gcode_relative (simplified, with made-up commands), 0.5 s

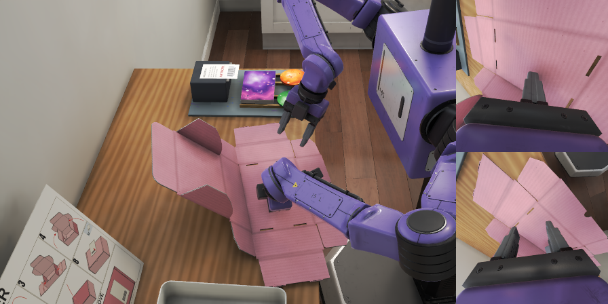R 356 -39 103, 31 0 -95, -76 59 -25, 56. L 432 99 31, 3 -54 -84, -2 84 -55, 0. Base. Camera 555 937 980, -2 -73 -68, -99 9 -7

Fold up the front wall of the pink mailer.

T1 G91 G1 X-52.2 Y52.8 Z-54.3 A-10.4 B-0.4 C27.9 S56.0
T2 G91 G1 X0.7 Y-0.5 Z-17.1 A-0.3 B0.0 C-0.3 S0.0
